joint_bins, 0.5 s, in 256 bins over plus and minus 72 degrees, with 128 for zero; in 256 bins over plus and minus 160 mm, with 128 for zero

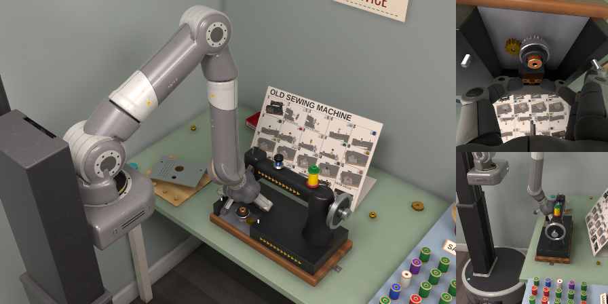R joints 7 54 -11 131 -19 -46 -61, 530 -86 76, 51 8 -85, -5 100 7, 30, tips 0 -28 158, 30 112 167, 0 25 161, -30 110 168. Torso joints 863. Base. Camera -494 -939 1321, 57 54 -62, 67 -74 -2

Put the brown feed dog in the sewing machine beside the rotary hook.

128 128 128 128 128 128 128 58 128 125 129 128 125 131 128 133 129 128 128 128 128 128 128 128
